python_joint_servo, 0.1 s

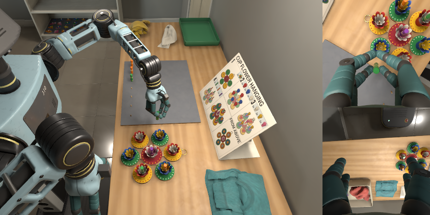R joints 156 66 -119 110 -55 112 134, 353 -300 363, 0 0 -100, 0 100 0, 112, tips 19 -66 131, 19 66 131, -19 66 131, -19 -66 131. L joints 107 44 -109 102 -78 60 -93, 518 105 144, 19 -31 -93, -84 -54 1, 0, tips 19 7 130, 19 -7 130, -19 -13 132, -19 13 132. Torso joints 648. Base. Camera 491 -485 881, 4 65 -76, 100 -2 3
right.servo_j([2.730, 1.149, -2.079, 1.921, -0.956, 1.956, 2.346])
right.gripper.move(0.112)
right.move_thumb(0.019, -0.066, 0.131)
right.move_index(0.019, 0.066, 0.131)
right.move_middle(-0.019, 0.066, 0.131)
right.move_ring(-0.019, -0.066, 0.131)
left.servo_j([1.868, 0.760, -1.894, 1.773, -1.357, 1.048, -1.617])
left.gripper.move(0.000)
left.move_thumb(0.019, 0.007, 0.130)
left.move_index(0.019, -0.007, 0.130)
left.move_middle(-0.019, -0.013, 0.132)
left.move_ring(-0.019, 0.013, 0.132)
torso.move(0.648)
base.move(0.000, 0.000, 0.000)

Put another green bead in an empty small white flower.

right.servo_j([2.730, 1.149, -2.078, 1.919, -0.954, 1.957, 2.345])
left.servo_j([1.813, 0.514, -1.873, 1.559, -1.359, 1.010, -1.561])
left.move_thumb(0.019, 0.005, 0.130)
left.move_index(0.019, -0.004, 0.129)
left.move_middle(-0.019, -0.005, 0.129)
left.move_ring(-0.019, 0.005, 0.129)
